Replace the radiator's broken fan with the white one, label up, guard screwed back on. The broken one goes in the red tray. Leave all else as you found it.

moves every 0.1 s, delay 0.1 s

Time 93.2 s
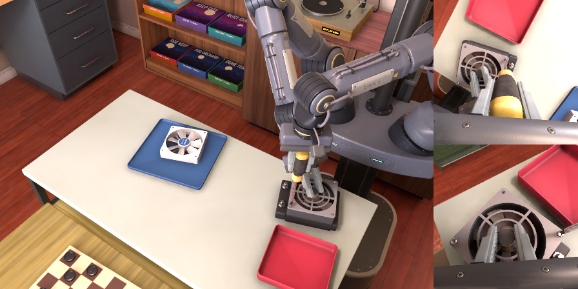C545 R568723419531577444413500451024e533620502 L550687411501600500401500516030e621621443

L503499500500555501500
L501499500500556500500
L501499500500556500500
L501499500500556500500
L503499500500556501500
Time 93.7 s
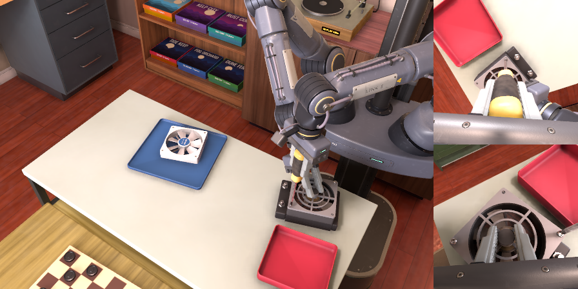C545 R568723419531577444413500451024e533620502 L550687411500600500460500592030e624622437

L502500500500557501500
L500499500500553500500
L501502500500535500500
L501505501500510500500
L502503501499480501500
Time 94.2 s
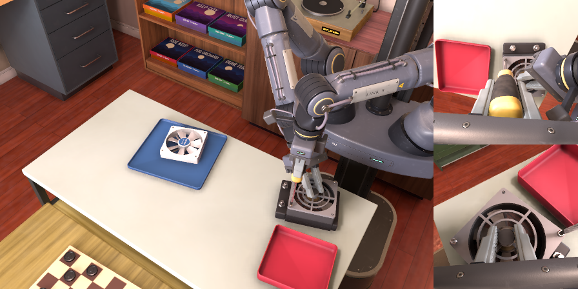C545 R568723419531577444413500451024e533620502 L550688411500600501537499593030e626623432

L501502502499458500500
L501502500500448500500
L501502500500445500500
L501502500500444500500
L501502502499445500500
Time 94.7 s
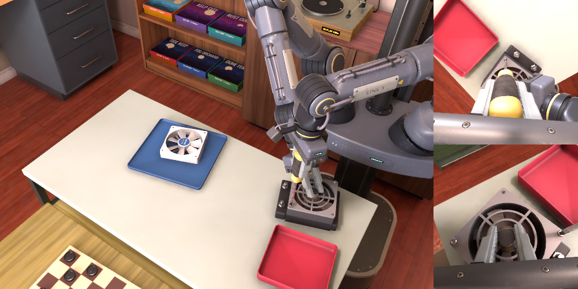C545 R568723419531577444413500451024e533620502 L550688411500600501454499589030e624622436

L501502502499445500500
L501502500500444500500
L501502500500444500500
L501502500500443500500e491501514
L500502501499444499500
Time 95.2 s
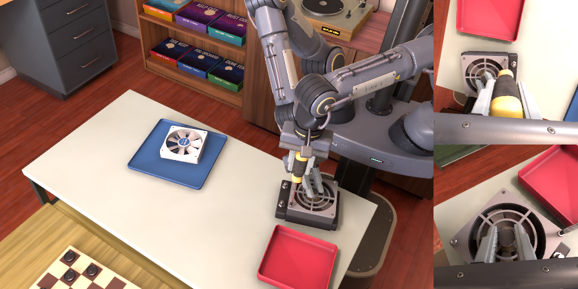C545 R568723419531577444413500451024e533620502 L550688411500600501403500523030e622621441

L500502500500445499500
L501502500500444500500
L501502500500443500500
L501502501499443500500
L501502502499443500500
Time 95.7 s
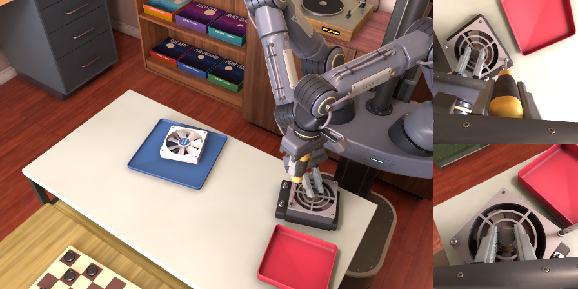C545 R568723419531577444413500451024e533620502 L550688411500600501426500432030e619621447

L502502500500445500500
L501502500500445500500
L501502500500444500500
L500502500500447499500
L501502500500465500500
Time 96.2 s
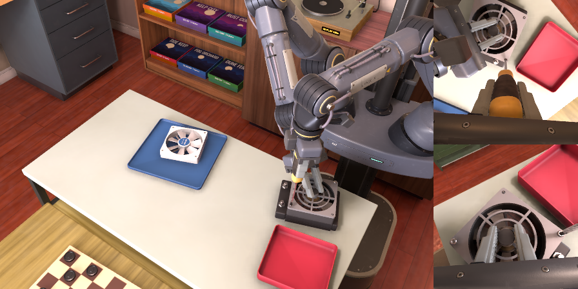C545 R568723419531577444413500451024e533620502 L550688411500600500522500402030e615623453

hold
hold
L501502501500499500500
hold
hold
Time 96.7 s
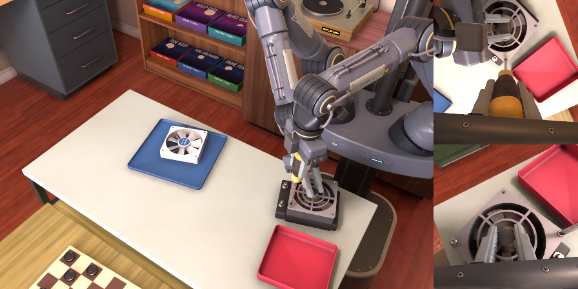C545 R568723419531577444413500451024e533620502 L550688411500600500534500406030e615623454

L501500500
L501497500
L501490501
L503480501
L513466502
L526458503
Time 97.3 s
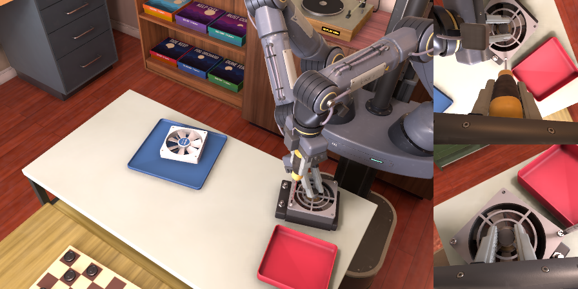C545 R568723419531577444413500451024e533620502 L550684411500600500534500406030e616623454

R501498501 L546468505500501500500
L562485504
R501497500 L573495501500501500500
R501497500 L574497495
R501497500 L573497490
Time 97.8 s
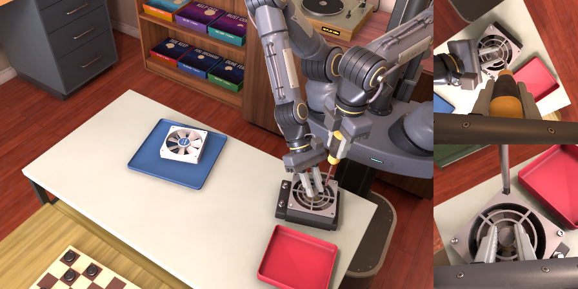C545 R568722419531577444413500451024e534620503 L577672411500600500533500406030e643605459

R501497500 L569496487500501499500
L563496487
L554496489
L540497492
L527497494
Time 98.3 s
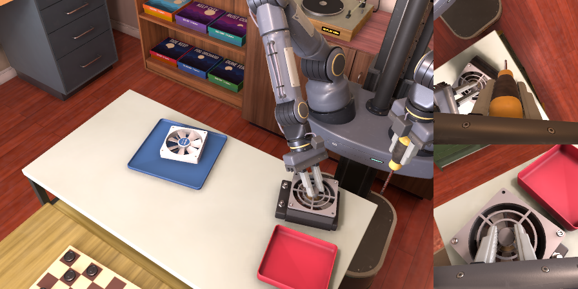C545 R568721419531577444413500451024e534619503 L609670405500600500532500405030e667600457

L514498497
hold
hold
hold
R501494501
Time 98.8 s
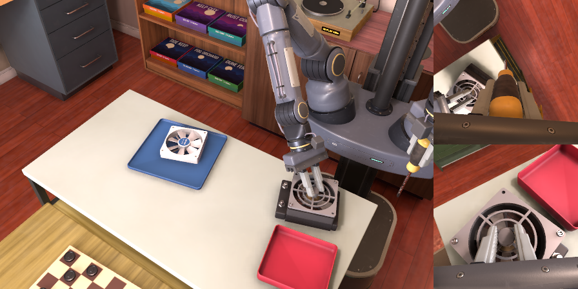C545 R568721419531577444413500451024e534619503 L614670404500600500532500405030e670600457

R501489501
R501485501
R501486501
R501486501
R500486501500499500500
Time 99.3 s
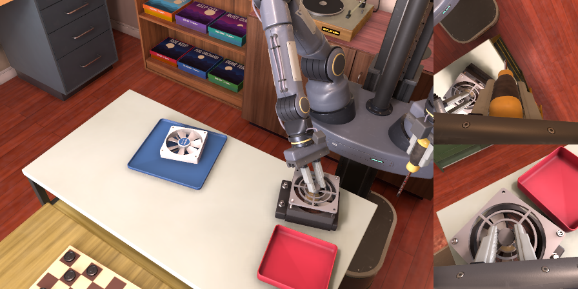C545 R568716419531577444413500451024e537616506 L614670404500600500532500405030e670600457

R494480502499496499500
R486476504499492499500
R470483509497483497500e482511517
R459494512495473496500e467524509
R450500514493469494500e459534503
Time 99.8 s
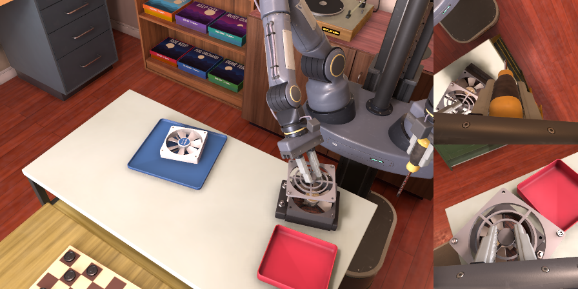C545 R563707421539576448420500440024e536616514 L614670404500600500532500405030e670600457

R448503516494468493500e460539495
R452506517495468493500
R458511516497469493500 L502499501
R468519513498478495500
R480527508499489498500
